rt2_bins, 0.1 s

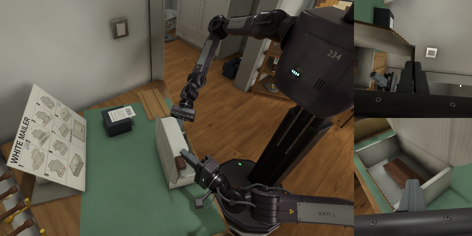R 484 -214 858, 64 65 -41, 70 -71 -3, 0. L 559 -31 975, 29 -96 -1, 2 0 100, 2. Base. Camera 790 290 1529, -36 -61 -70, -89 45 6

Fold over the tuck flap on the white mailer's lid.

0 128 128 128 128 128 128 255 128 128 126 126 114 124 246 128 128 128
